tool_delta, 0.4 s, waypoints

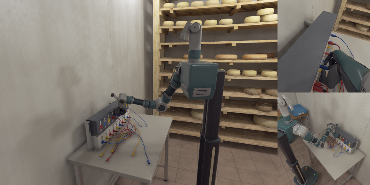R -206 578 1327, -47 88 -5, 35 24 91, 8, tips 16 31 105, 18 64 108, 6 44 67, -10 42 59, -22 41 53. Base. Camera 733, -1 27 96, 100 2 0

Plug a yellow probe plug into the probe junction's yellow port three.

R467490453505498486505t501497501i499503500m500500506r500499507l501499505 B500500500
